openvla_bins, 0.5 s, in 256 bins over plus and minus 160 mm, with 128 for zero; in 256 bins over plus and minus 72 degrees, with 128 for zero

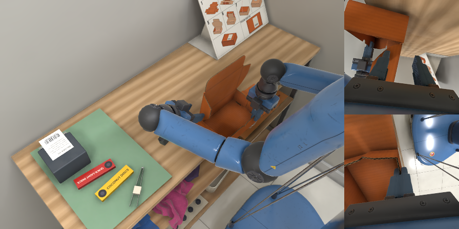R 310 6 1069, -1 63 77, 68 57 -46, 3. L 75 -7 995, 60 -7 80, -68 -56 46, 50. Base. Camera 890, -1 -63 -78

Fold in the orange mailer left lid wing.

128 128 128 128 128 128 0 145 109 139 128 128 128 27 128 128 128
